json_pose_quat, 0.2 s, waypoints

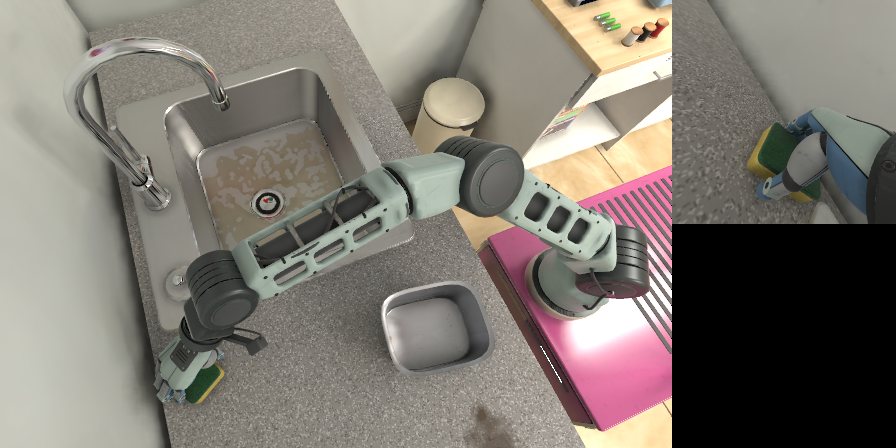R 1110 -157 24, 9 5 -99, 88 45 11, 73, tips 13 -2 104, 18 83 106, 4 84 105, -10 85 103, -23 85 87. Camera 908 -59 709, -15 -36 -92, -93 37 0
{"arm": {"position": [1.110, -0.157, 0.024], "rotation": [0.027, 0.521, 0.852, 0.046], "gripper": 0.073, "thumb": [0.013, -0.002, 0.104], "index": [0.018, 0.083, 0.106], "middle": [0.004, 0.084, 0.105], "ring": [-0.010, 0.085, 0.103], "little": [-0.023, 0.085, 0.087]}}

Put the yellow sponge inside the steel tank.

{"arm": {"gripper": 0.052, "thumb": [0.013, 0.011, 0.104], "index": [0.018, 0.074, 0.105], "middle": [0.004, 0.071, 0.105], "ring": [-0.010, 0.074, 0.103], "little": [-0.023, 0.079, 0.090]}}
